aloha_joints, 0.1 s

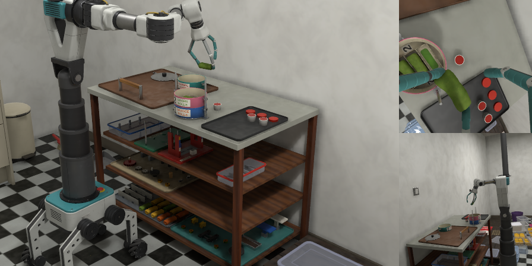R joints 86 96 -87 134 74 -71 101, 467 -453 256, 39 -1 -92, 46 -86 20, 76, tips 0 -45 200, 37 21 199, -39 24 200. Torso joints 428. Base. Camera -1514 -2126 995, 69 61 -39, 66 -75 0
[1.498, 1.678, -1.521, 2.344, 1.284, -1.239, 1.757, 0.43, 0.000, -0.045, 0.200, 0.037, 0.021, 0.199, -0.039, 0.024, 0.200, 0.428, 0.000, 0.000, 0.000]

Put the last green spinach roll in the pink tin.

[1.463, 1.602, -1.519, 2.433, 1.217, -1.256, 1.918, 0.41, 0.000, -0.043, 0.200, 0.037, 0.021, 0.199, -0.037, 0.021, 0.200, 0.428, 0.000, 0.000, 0.000]
